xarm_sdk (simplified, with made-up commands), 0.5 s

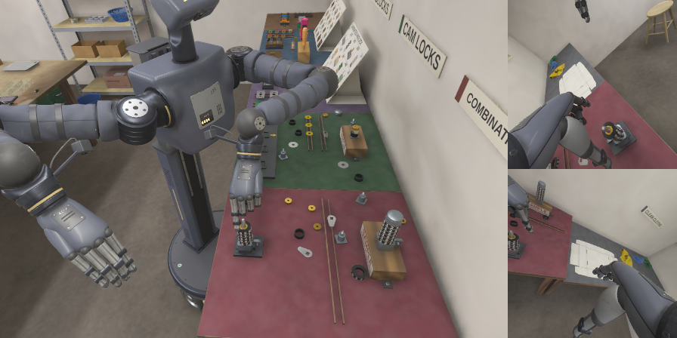R 330 -500 273, 0 0 -100, 100 9 0, 96, tips 15 -12 123, 21 106 124, 4 106 125, -13 107 122, -28 104 102. L 404 -200 169, 0 0 -100, -45 89 0, 71, tips 15 12 123, 16 -105 124, 6 -44 79, -10 -40 66, -21 -39 60. Camera 759 -568 753, -48 58 -66, 79 60 -5
right.set_servo_cartesian([330.3, -500.1, 273.2, 179.9, 0.1, 95.4])
right.set_gripper_position(850)
right.move_thumb(15.0, -12.1, 123.1)
right.move_index(21.1, 105.7, 124.2)
right.move_middle(4.0, 106.3, 125.3)
right.move_ring(-12.5, 106.7, 121.6)
right.move_little(-28.1, 104.4, 102.2)
left.set_servo_cartesian([404.2, -199.6, 169.5, 180.0, 0.2, -153.2])
left.set_gripper_position(628)
left.move_thumb(14.8, 11.8, 123.1)
left.move_index(15.8, -104.8, 124.1)
left.move_middle(5.8, -43.6, 79.3)
left.move_ring(-10.1, -39.6, 66.1)
left.move_little(-21.3, -38.9, 59.6)

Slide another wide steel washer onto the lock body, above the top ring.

right.move_thumb(14.9, -12.0, 123.1)
right.move_ring(-12.6, 106.7, 121.6)
left.set_servo_cartesian([407.0, -181.3, 164.3, 179.8, -0.2, -152.2])
left.set_gripper_position(452)
left.move_thumb(14.9, -3.8, 123.5)
left.move_index(15.3, -92.3, 125.2)
left.move_middle(5.8, -43.6, 74.3)
left.move_ring(-10.1, -39.8, 65.4)
left.move_little(-21.0, -38.8, 59.7)
